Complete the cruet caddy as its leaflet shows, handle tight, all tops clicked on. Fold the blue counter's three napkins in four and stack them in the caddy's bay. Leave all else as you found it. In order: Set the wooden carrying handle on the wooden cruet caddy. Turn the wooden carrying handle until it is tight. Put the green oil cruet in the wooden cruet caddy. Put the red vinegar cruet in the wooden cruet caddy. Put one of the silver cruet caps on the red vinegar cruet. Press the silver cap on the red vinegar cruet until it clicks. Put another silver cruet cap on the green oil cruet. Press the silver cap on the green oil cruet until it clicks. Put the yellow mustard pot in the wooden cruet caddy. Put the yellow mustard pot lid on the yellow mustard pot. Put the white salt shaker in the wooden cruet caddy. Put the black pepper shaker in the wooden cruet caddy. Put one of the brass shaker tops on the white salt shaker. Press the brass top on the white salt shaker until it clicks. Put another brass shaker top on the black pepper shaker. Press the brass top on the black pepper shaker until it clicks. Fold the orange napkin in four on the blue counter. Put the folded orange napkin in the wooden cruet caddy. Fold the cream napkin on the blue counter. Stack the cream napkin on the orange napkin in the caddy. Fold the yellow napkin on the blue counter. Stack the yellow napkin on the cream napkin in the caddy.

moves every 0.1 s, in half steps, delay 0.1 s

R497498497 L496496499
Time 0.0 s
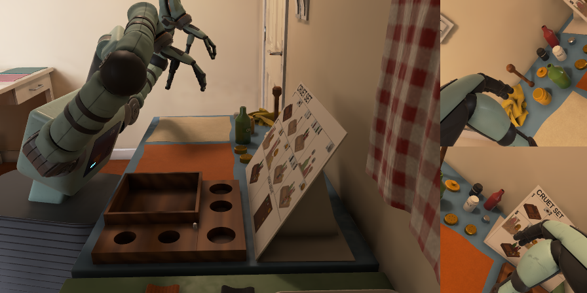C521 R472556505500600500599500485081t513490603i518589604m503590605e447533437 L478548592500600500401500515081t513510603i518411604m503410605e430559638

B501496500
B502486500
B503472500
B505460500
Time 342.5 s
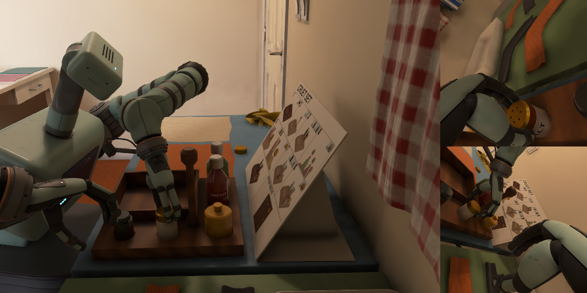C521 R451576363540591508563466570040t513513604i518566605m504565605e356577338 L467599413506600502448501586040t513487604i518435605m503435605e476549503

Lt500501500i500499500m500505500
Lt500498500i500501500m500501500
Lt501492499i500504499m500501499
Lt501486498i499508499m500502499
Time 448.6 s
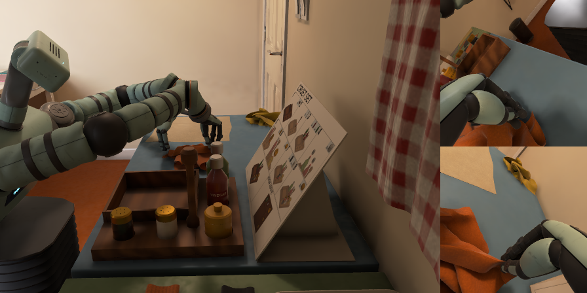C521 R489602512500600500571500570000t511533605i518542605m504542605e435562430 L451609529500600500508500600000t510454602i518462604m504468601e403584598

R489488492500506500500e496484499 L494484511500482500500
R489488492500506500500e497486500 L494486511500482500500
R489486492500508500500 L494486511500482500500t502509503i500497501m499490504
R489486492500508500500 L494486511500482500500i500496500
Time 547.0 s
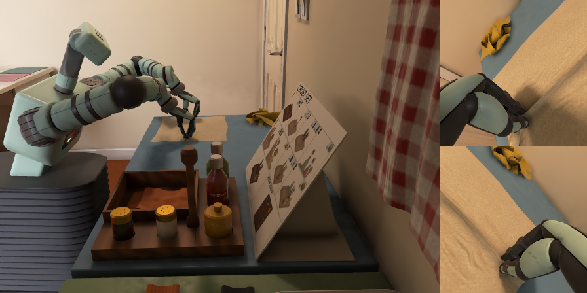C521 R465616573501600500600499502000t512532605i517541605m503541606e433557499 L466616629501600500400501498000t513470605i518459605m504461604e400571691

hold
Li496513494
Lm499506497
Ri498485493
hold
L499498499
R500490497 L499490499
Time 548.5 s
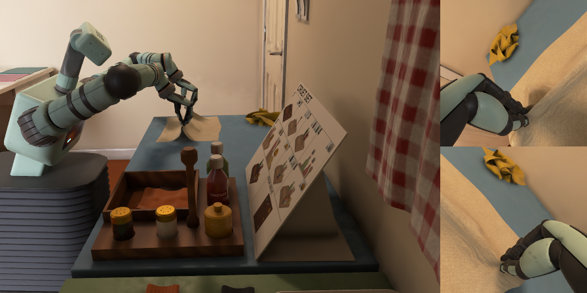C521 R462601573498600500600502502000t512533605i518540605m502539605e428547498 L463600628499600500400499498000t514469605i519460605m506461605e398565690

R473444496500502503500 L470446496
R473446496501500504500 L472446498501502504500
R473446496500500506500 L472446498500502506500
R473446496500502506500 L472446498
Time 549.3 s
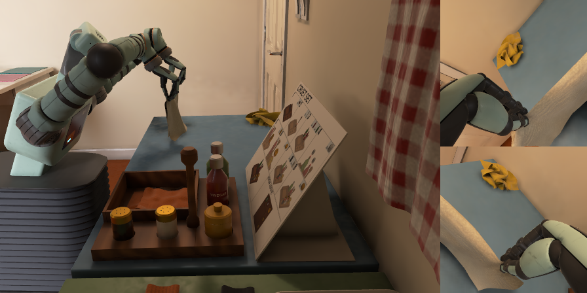C521 R451578572493600500600507501000t512533605i518541605m502539605e419534497 L452578628493600500400493499000t514469605i519460605m506461605e396557689

R489480497 L489480497500500503500
R494488497501500501500 L493490499
hold
L499496499
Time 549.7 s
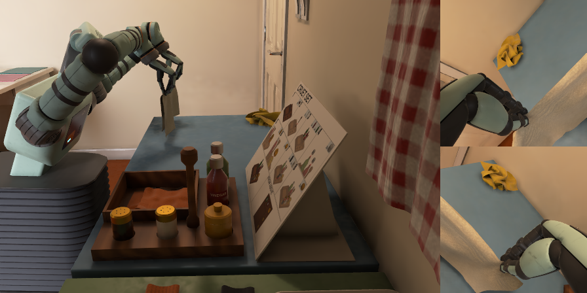C521 R449575572491600500600509501000t512533605i518541605m502539605e418532497 L450575628491600500400491500000t514469605i519460605m506461605e396556688

hold
R497498497
hold
hold
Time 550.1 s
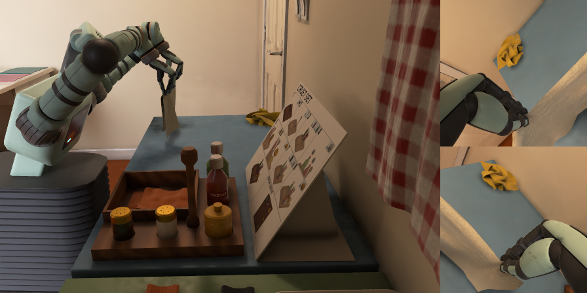C521 R449575572491600500600509501000t512533605i518541605m502539605e418532497 L450575628491600500400491500000t514469605i519460605m506461605e396556688

hold
hold
hold
hold
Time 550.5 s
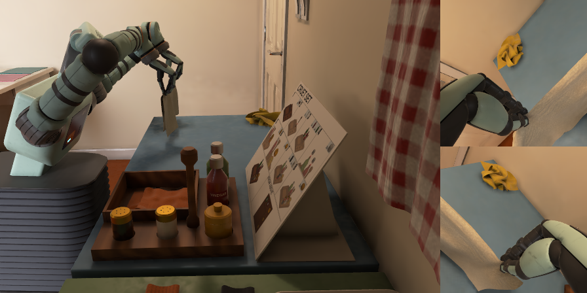C521 R449575572491600500600509501000t512533605i518541605m502539605e418532497 L450575628491600500400491500000t514469605i519460605m506461605e396556688

hold
hold
hold
hold
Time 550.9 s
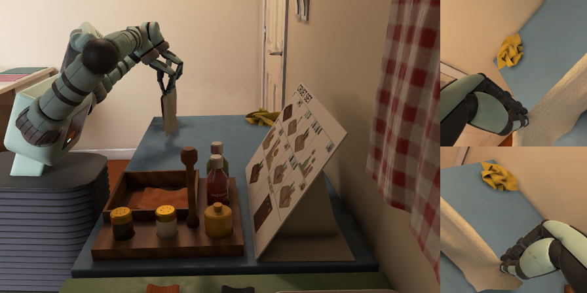C521 R449575572491600500600509501000t512533605i518541605m502539605e418532497 L450575628491600500400491500000t514469605i519460605m506461605e396556688

hold
hold
hold
hold
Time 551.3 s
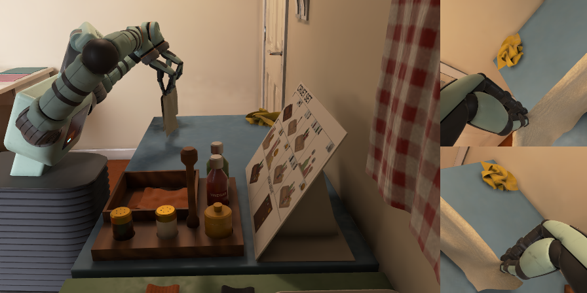C521 R449575572491600500600509501000t512533605i518541605m502539605e418532497 L450575628491600500400491500000t514469605i519460605m506461605e396556688

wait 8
R506506497 L506504497
R514516497500500503500 L514514497500500503500
R524522498 L521524498500500506500
R527528498500500503500 L527528498501500504500
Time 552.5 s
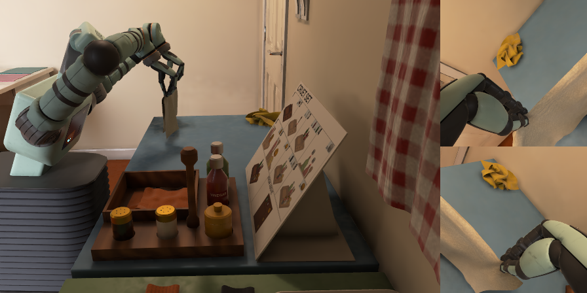C521 R451577572490599500599510500000t512533605i518541605m502539605e420535497 L452578628490599500401490500000t514469605i519460605m506461605e398558688

R528528497500500506500 L530528498500500503500
R528528497 L530526498500500503500
R530528498500500503500 L527526498501500504500
R530526498500500503500 L527526498500500503500
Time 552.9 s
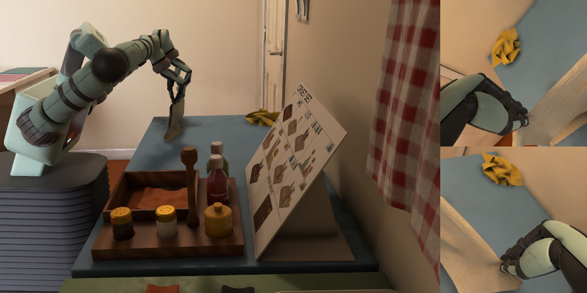C521 R458585572486599500599514500000t512533605i518541605m502539605e424540498 L459585628486599500401486500000t514469605i519460605m506461605e402560686

R530528498500500503500 L530528498500500503500
R530528498501500504500t503523490 L530528498500500503500
R531526497501500504500 L530526498500500503500
R528526497500500503500 L530526498500500503500
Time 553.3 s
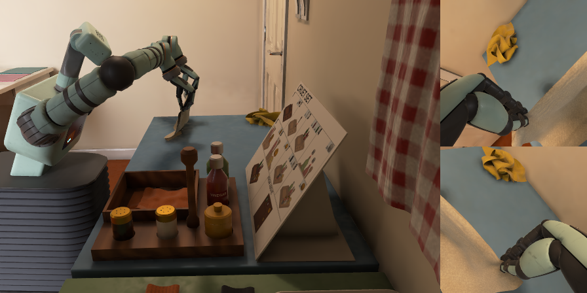C521 R466591572483598500598517500000t512533605i518541605m502539605e428546499 L466591628483599500401483500000t514469605i519460605m506461605e406563685

R528528497500500503500 L530526498500500503500e522510486
R530528498500500503500 L530526498500500503500
R530526498500500503500 L530526498500500503500
R530526498500500503500 L530526498501500504500
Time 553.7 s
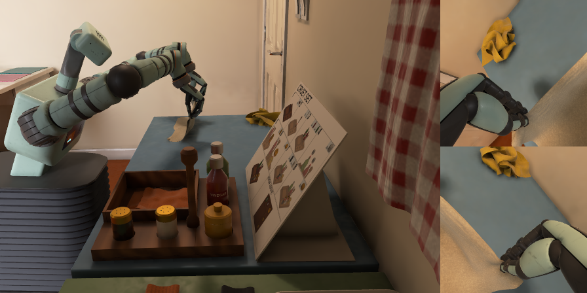C521 R473598572480598499598520500000t512533605i518541605m502539605e431552502 L473598628480598500402480500000t514469605i520460605m506461605e410566682

R530526498501500504500 L530526498501500504500
R528526497 L530526498500500503500
R528524497501500501500 L527524498
R527520498500500503500 L527520498500500503500
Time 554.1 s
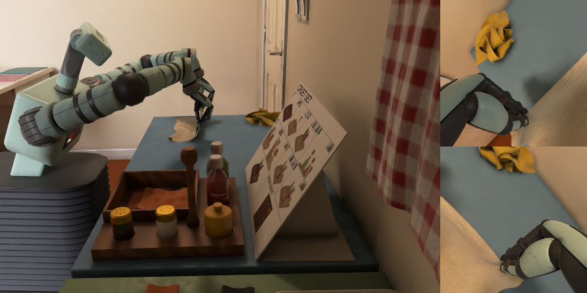C521 R480605572477597500597523500000t512533605i518541605m502539605e434558504 L480605628477597500403477500000t514469605i520460605m506461605e415569679

R525518497 L527516498
R525516497500500500500 L524516498
R524514498 L523512500500500500500
R521512498500500500500 L524510498
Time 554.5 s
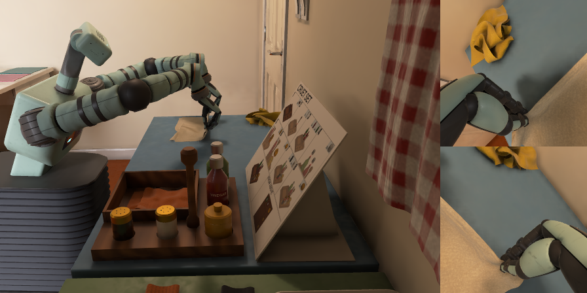C521 R486609572475597500597525500000t512533605i518541605m502539605e436562507 L486609628475597500403475500000t514469605i520460605m506461605e419572676

R521510498 L521510498
R521510498501500501500 L518510498500500500500
R517508497 L518508498
R513506498 L514504497
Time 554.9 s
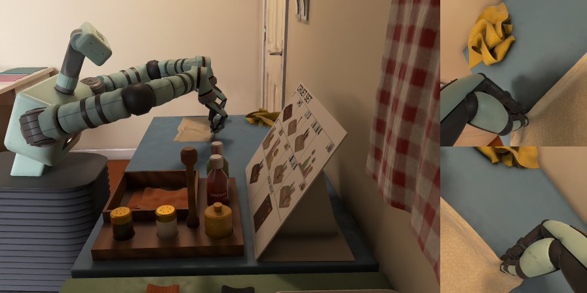C521 R491612572474597500597526500000t512533605i518541605m502539605e437565510 L492612628474597499403474500000t514469605i520460605m506461605e422574673

R506502497 L507500499
hold
hold
L496496499
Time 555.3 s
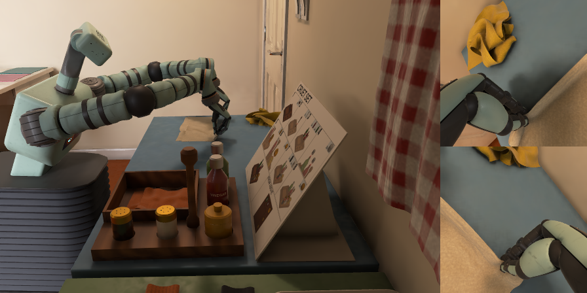C521 R493613572474597500597526500000t512533605i518541605m502539605e437566510 L494613628474597500403474500000t514469605i520460605m506461605e422575672

Rt502514494i499493497m501500498 L496496499501500501500t500487494i497506497m498500498
Rt501498498i500510501m501512500 Lt499501499i499492501m498489501
Rt501486500i500518501m501520501 Lt499512500i500483501m499480501
Rt501483500i500521500m500518500 L499496499t500515500i500478500m499482500
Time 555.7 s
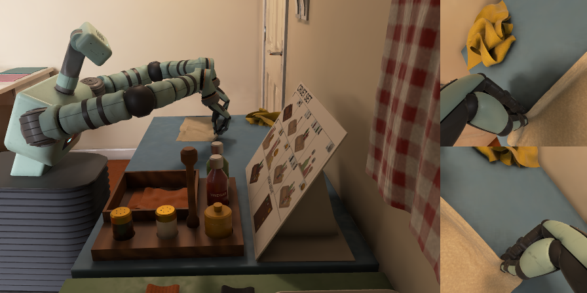C521 R493613572474597500597526500000t512533604i518545606m502545604e437566510 L493613628474597500403474500000t513468604i518456605m504456605e422575672

Ri499515499m501513500 Lt500513501i499484500m499486500
Rt500494500i499506499m501505500 Lt500506500i499493499m499494500
hold
Ri500499500 Li500501500
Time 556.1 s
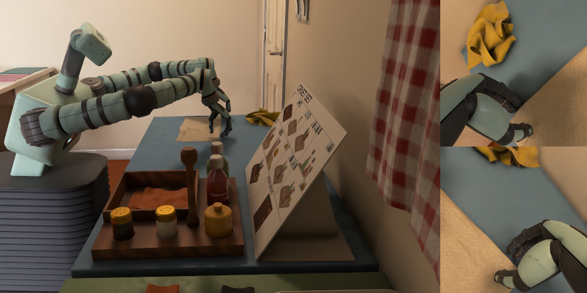C521 R493613572474597500597526500031t513518604i517561605m504561605e437566510 L493613628474597500403474500030t513482604i518439605m503439605e422575672

hold
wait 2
R497486500500498497500t500496500i500504500m500504500 L497486497500502497500t500504500i500496500m500496500
R496474499500494494500 L497474497499506493500
R493462499501488490500 L497462497498512490500
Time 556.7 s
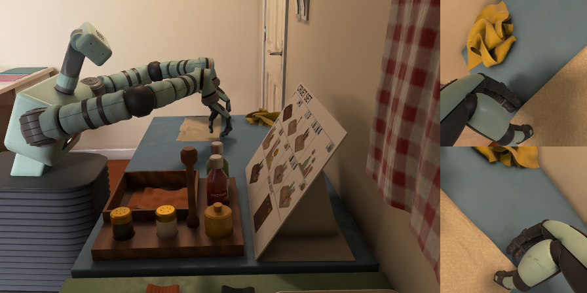C521 R493612572475597500597525502033t513517604i518562605m504562605e436565510 L494612628475597500403475501034t513484604i518438605m503438605e422574673

R492458503501484487500 L499458496500516489500
R489466506501480490500 L497466492498520490500
R482478510503476494500 L496478487499524493500
R479490513503474497500 L498488484499526496500
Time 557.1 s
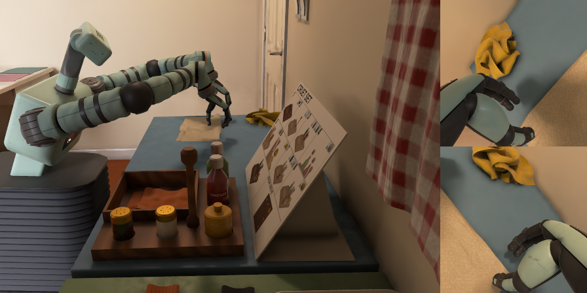C521 R491605573483599498597517515038t513514604i518565605m504564605e436563506 L494605627483599502403483515038t513486604i518436605m503436605e421573674

R478494514503474497500 L498494482497526497500
R476496516503474497500 L496496482497526497500
R475496517503474497500 L494496483497526497500
R476496516503472497500 L497496483497528497500
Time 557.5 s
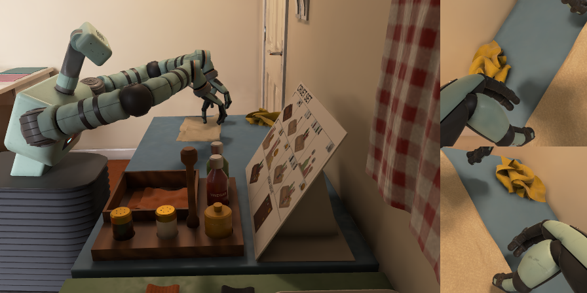C521 R487604577486599497593514535038t513514604i518565605m504564605e436564504 L494604623486599504407486534038t513486604i518436605m503436605e421575674

R476496516504472499500 L497494483497528497500
R478496514504474499500 L496496482497526497500
R476496516503474497500 L496496482496526499500
R476496516501472499500 L497496483497528497500
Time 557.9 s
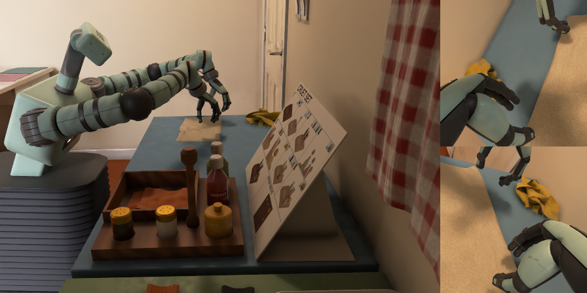C521 R482604581489599496584511554038t513514604i518565605m504564605e437567502 L493604620489599504416488553038t513486604i518436605m503436605e422577673

R476496516501472499500 L497496483497528497500
R476496516504474499500 L494496483499526499500
R476496516504474499500 L496496482497526497500
R475496514503472497500 L496496482497528497500
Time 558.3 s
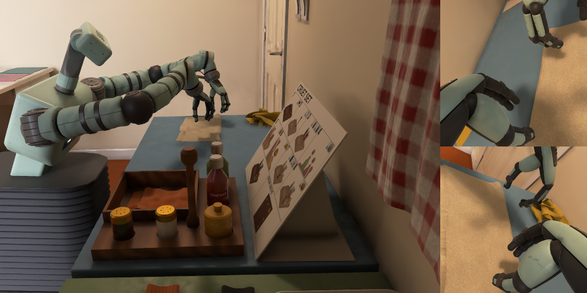C521 R477604585491600496571509570038t513514604i518565605m504564605e437570502 L493604616491600504429491570038t513486604i518436605m503436605e424580671

R476496516503472497500 L497496483497528497500
R476496516503474497500 L497496483497526497500
R476498516503474497500 L496496484497526497500
R476498516504472499500 L496496482497528497500
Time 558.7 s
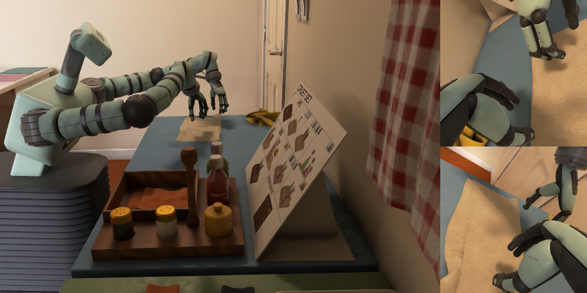C521 R473603588495600496555506584038t513514604i518565605m504564605e438573503 L493604613494600503445494583038t513486604i518436605m503436605e426582668

R476496516504472499500 L496496482499526499500
R476496516503474497500 L496496482499526499500
R476496516501474499500 L496494484497528497500
R475496517501472499500 L496496484497528497500
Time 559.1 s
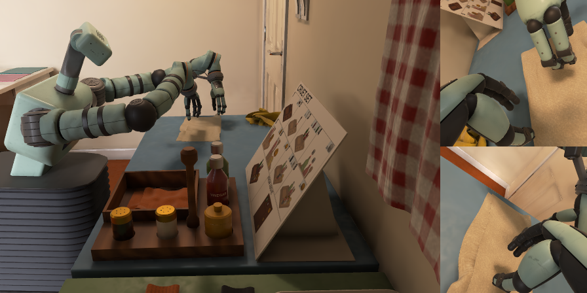C521 R468603592497600497536504593038t513514604i518565605m504564605e438575505 L493603609496600503464496593038t513486604i518436605m503435605e429583664

R476496516503472497500 L497496483497526497500
R478496514503474497500 L496496482497524497500
R479496513504476499500 L496496484499524496500
R482496510503480500500 L496496487500522497500
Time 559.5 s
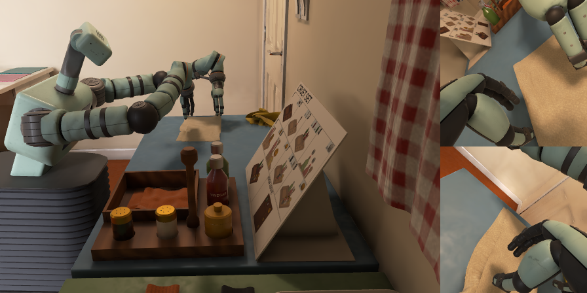C521 R463603596499600499516501599038t513514604i518565605m504564605e439578507 L492603606499600501483499599038t513486604i518436605m503435605e431584660

R483496509501484499500 L496496487499516499500
R487498507501488499500 L497496492499512499500
R492498503501492499500 L497496494500508500500
R494496500
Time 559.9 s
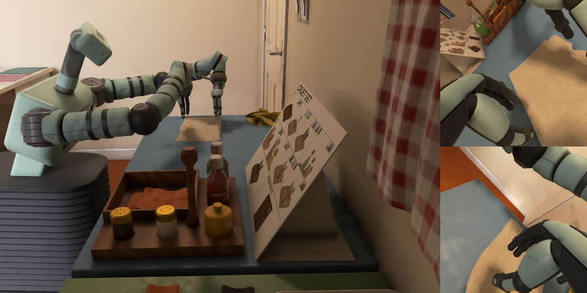C521 R460603598500600500504500600038t513514604i518565605m504564605e439580509 L492603604500600500495500600038t513486604i518436605m503435605e433584657

hold
hold
hold
hold
R499506501500498500500 L497506494499502499500
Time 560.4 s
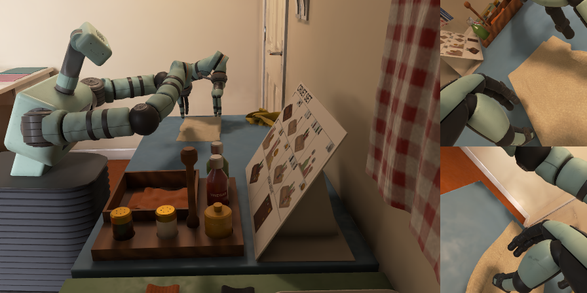C521 R460603599500600500504500600038t513514604i518565605m504564605e439579509 L492603603500600500496500600038t513486604i518436605m503435605e433584657

R499516507500494500500 L497516489
R497528511503492500500 L497526486
R497536511503494500500 L497534486497502500500
R497534506 L498534490
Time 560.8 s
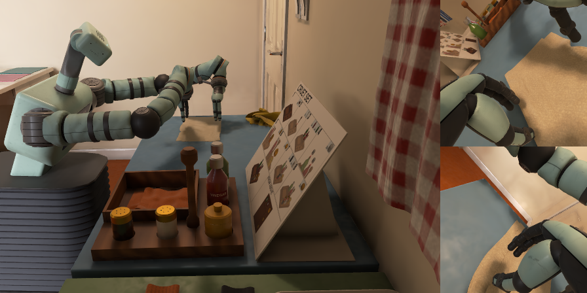C521 R460610601500600501499499600038t513514604i518565605m504564605e439584511 L492610601500600499497501600038t513486604i518436605m503435605e433588656

R499528501500498500500 L497528494
R499520499 L494520497
R497512497 L496512499
R497508497 L497508500
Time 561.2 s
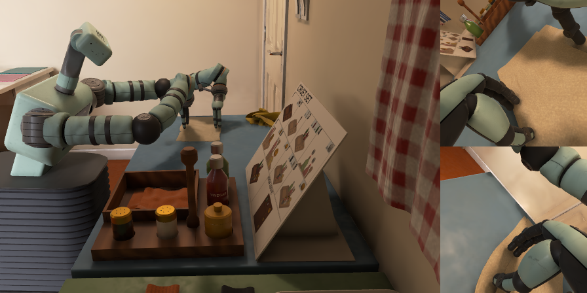C521 R460615601500600501498499600038t513514604i518565605m504564605e439588511 L492615600500600498498502600038t513486604i518436605m503435605e432591657

R499508499 L499506499
L499502499
hold
R499500499
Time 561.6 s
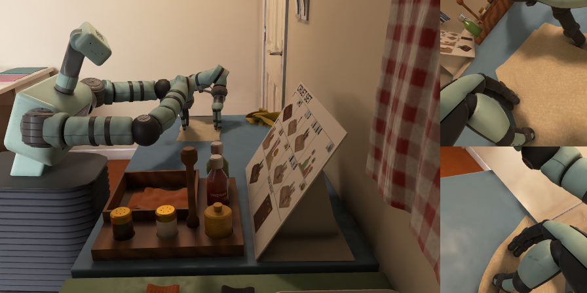C521 R460616601500600501498499600038t513514604i518565605m504564605e439589511 L492616600500600498498502600038t513486604i518436605m503436605e432592657

hold
Rt500504500i500498500m500498500 Lt500497501i500503500m500503500
Rt500506500i500496500m500495500 Lt500495500i500505500m500505500
Ri500496500 Li500505500m500505500
Rt500505500i500495500m500495500 L499502499t500495500i500505500m500505500
Rt500504500i500496500m500495500 Lt500495500i500505500m500505500
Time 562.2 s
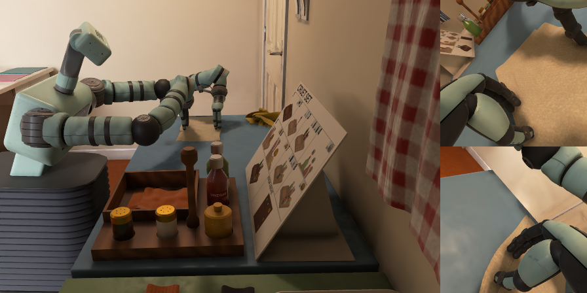C521 R460616601500600501498499600029t513519604i518561605m504559605e439589511 L492616600500600499498501600031t512484604i518441605m503441605e432592657

Rt500504500i500496500m500495500 Li500505500m500505500
Rt500504500i500496500m500495500 Lt500495500i500506500m500505500
Rt500504500i500496500m500495500 Lt500495500i500506500m500505500
Rt500504500i500496500m500495500 Lt500495500i500506500m500505500
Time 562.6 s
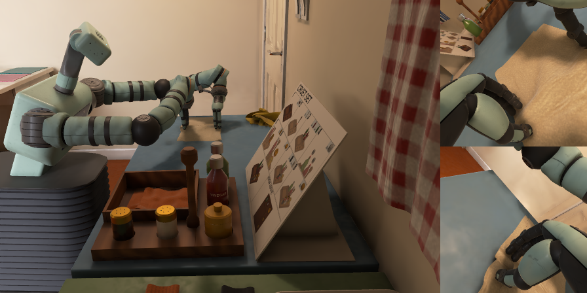C521 R460616601500600501498499600020t512522605i518556605m504554605e439589511 L492616600500600499498501600021t512480605i518447606m503447605e433592657

Rt500505500i500496500m500495500 Lt500495500i500506500m500505500
Ri500496500m500495500 Lt501495500i500506500m500505500
Rt500505500i500495500m500495500 Lt501494500i500506500m500505500
Rt500505500i500495500m500495500 Lt501494500i500507500m500506500
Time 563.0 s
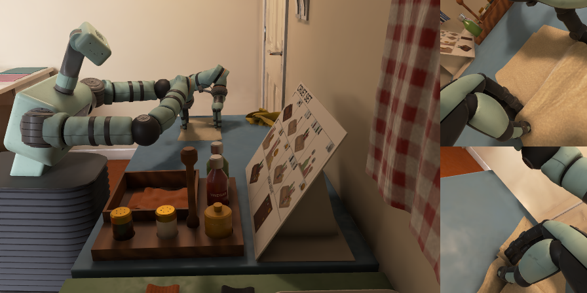C521 R460616601500600501498499600011t512526605i518551605m504548605e439589511 L492616600500600498498502600011t512476605i518453606m503452606e433592657

Rt500505500i500495500m500495500 Lt500494500i500507499m500506500
R499500499t500505500i500495500m500495500 Lt500493500i500507498m500506500
Rt501505500i500495500m500494500 Lt500493499m500506499
Rt501506500i500494500m500494500 Lt500496499i500502499m500502499
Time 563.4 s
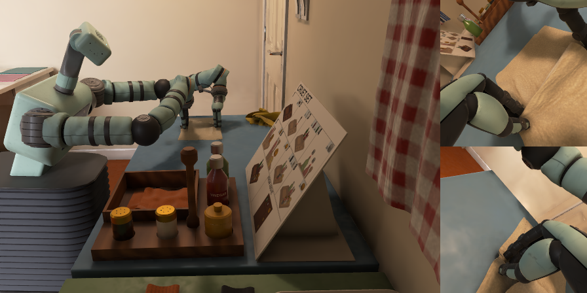C521 R460616601500600501498499600004t512529605i518546606m504544606e439589511 L492616600500600498498502600002t513472605i518458605m503458606e432592657

Rt500502499i500494499m500498499 Lt501488496i499508497m501504498
Ri500493498 Lt501481493i498513494m501506496
Rt501509497i500495498m500495497 Lt502476491i497516493m501508496
Rt502518495i499492497m500492497
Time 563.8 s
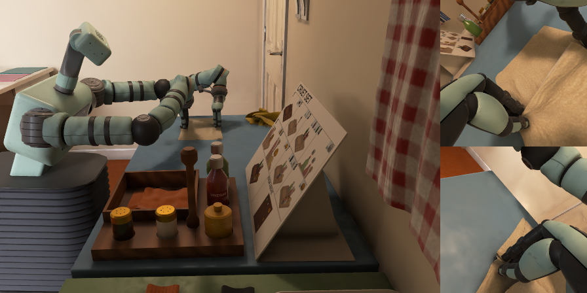C521 R460616601500600501498499600002t512528605i518542605m503543606e439589511 L492616601500600498498502600000t513471605i518460605m504458605e432592657

Rt502525491i498488494m501490495
Rt503525490i498487494m501490495
hold
hold
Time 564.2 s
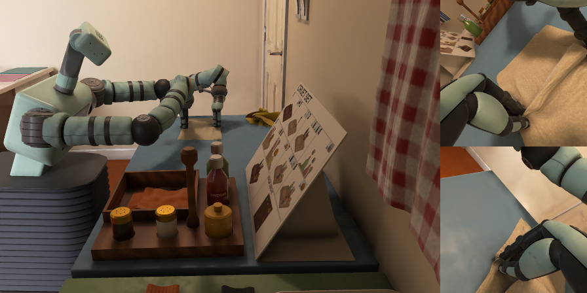C521 R460616601500600501498499600000t513530605i521542605m505543606e439589511 L492616600500600498498502600000t513472605i519460605m504458606e432592657

R499492499 L499492499503500500500
R499480499 L499482499
R497468497 L497468500m500509495
R494460497 L494458500
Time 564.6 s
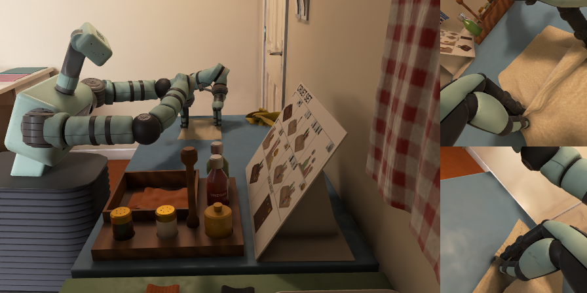C521 R461613601500600501498499600000t513531605i520542605m505543607e439586511 L493613601500600500498500600000t513471605i519460605m503458606e433590656

R493456499499500499500 L496456499
R496456499 L496458499501502501500t502475490i497515493m502508496
R494456497 L494456497
R493452496 L493452496
